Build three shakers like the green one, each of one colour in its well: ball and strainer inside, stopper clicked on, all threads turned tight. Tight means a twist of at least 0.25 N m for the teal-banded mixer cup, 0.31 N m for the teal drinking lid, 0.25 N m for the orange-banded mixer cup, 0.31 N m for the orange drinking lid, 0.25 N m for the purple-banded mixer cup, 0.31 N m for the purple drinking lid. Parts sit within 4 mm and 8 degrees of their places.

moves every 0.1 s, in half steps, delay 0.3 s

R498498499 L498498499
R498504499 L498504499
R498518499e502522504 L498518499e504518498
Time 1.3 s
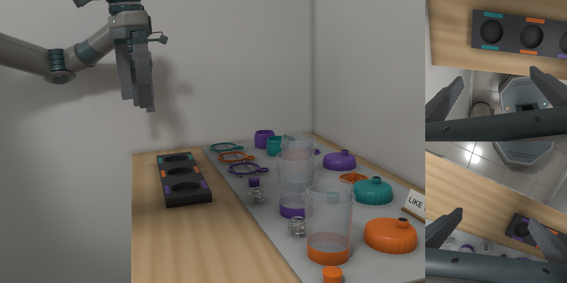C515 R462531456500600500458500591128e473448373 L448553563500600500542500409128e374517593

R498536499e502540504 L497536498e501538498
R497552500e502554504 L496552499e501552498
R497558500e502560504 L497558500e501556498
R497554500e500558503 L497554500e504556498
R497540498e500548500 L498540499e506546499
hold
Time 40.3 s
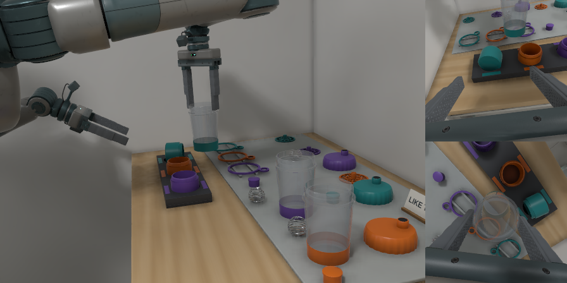C515 R489554556500600500410500544085e522478482 L432574561585550515518500402128e294565557

R433506547502430501500
R463506525502460501500
hold
R496502502501494498500
hold
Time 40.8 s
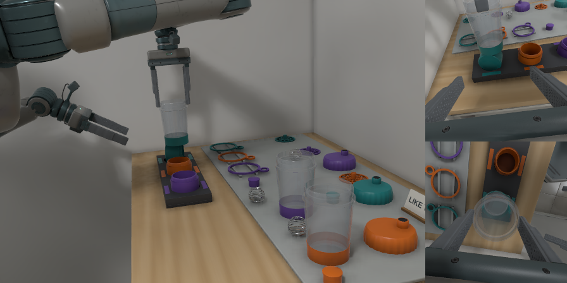C515 R469553571500600499403500474085e513478499 L432574561585550515518500402128e294566557

hold
hold
R504514495501498498500
R504524495501496498500
R506536495501496498500
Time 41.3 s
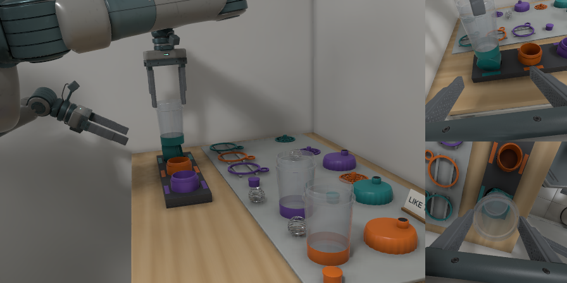C515 R467554573499600500406499466085e512478501 L432574561585550515518500402128e294566557

R508542496501504496500
R505544496501530496500
R504540495500562497500
R507536498498600496500e498510506
R508536499499630494500e498502503
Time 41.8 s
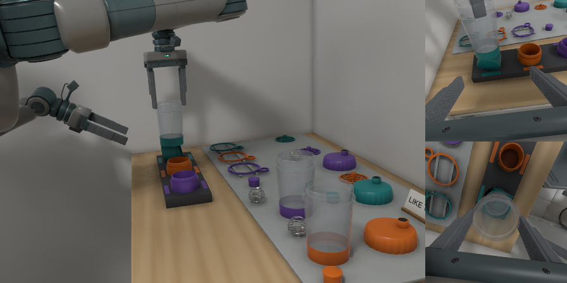C515 R467555573499600500406499465085e512480501 L432574561585550515517500402128e294565557

R504522498501644498500
R502522497501652498500
R502522497501654498500
R500522497502656501500e501502498
R501524498502656501500
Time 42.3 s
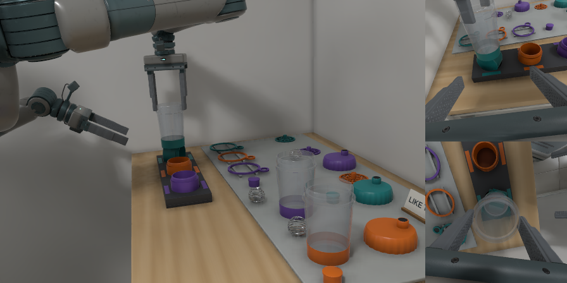C515 R467557573500600499404500529085e511479502 L432574561585550515517500402128e294566557

R501524496502656501500
R502524497502656501500
R501524498503656500500
R502524497503656500500e502500497
R500524497502656501500
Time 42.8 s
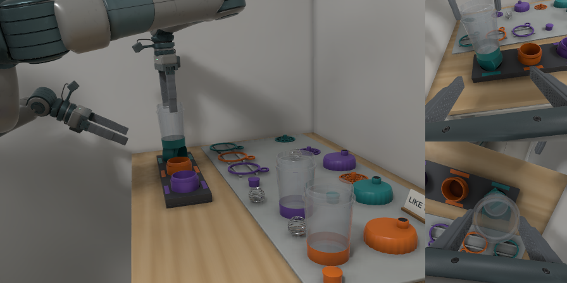C515 R467557573501600499479501598085e511478502 L432574561585550515517500402128e294566558

R502526497502656501500
R502526497502656501500
R502526497502656501500e501502498
R501526496502656501500
R501526496500656500500
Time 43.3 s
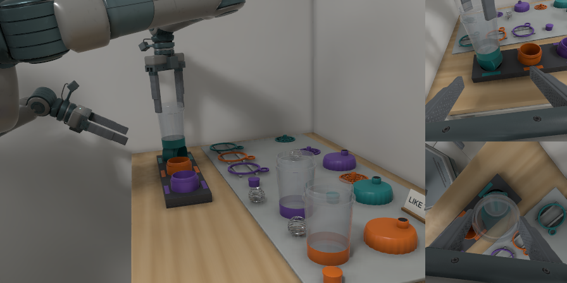C515 R467557573500600500576500565085e511476502 L432574561585550515517500402128e294566557

R501528496502656501500
R501528496500656503500e500506503
R501528496502656501500e502500497
R501528496502658501500e501500498
R501528496502658501500e502502497
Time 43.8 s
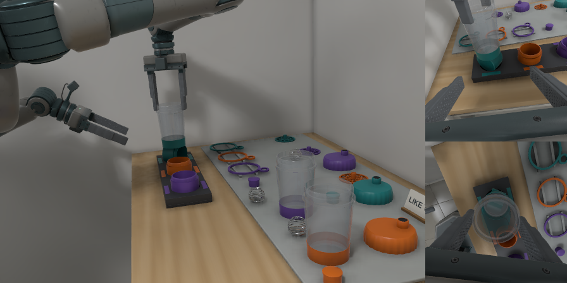C515 R467557573501600500589499454084e510474502 L432574561585550515518500402128e294566557

R501528496502658504500e502502497
R501528496503654502500
R500530497503638502500
R500530497502616501500
R500530497503580502500
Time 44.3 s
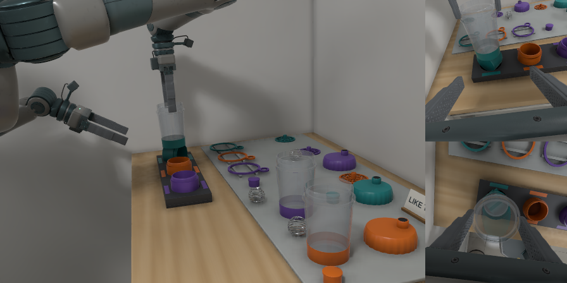C515 R467557573501600499511499401084e509471503 L432574561585550515517500402128e294565557

hold
hold
hold
hold
hold
